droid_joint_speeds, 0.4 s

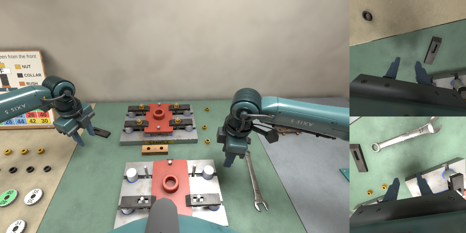R joints 70 48 -84 113 -105 87 -14, 407 -184 946, 0 0 -100, -98 20 0, 46. L joints 75 47 -87 82 -99 81 -82, 520 291 930, -1 0 -100, 90 -44 0, 41. Torso joints 474. Base. Camera 112 -5 1406, 72 -4 -69, -5 -100 0

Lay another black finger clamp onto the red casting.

[-0.03, -0.04, 0.04, -0.76, 0.04, -0.15, -0.44, 0.59, -0.03, -0.64, 0.03, -1.18, 0.05, -0.09, -0.48, 0.60, 0.000, 0.000, 0.000, 0.000]
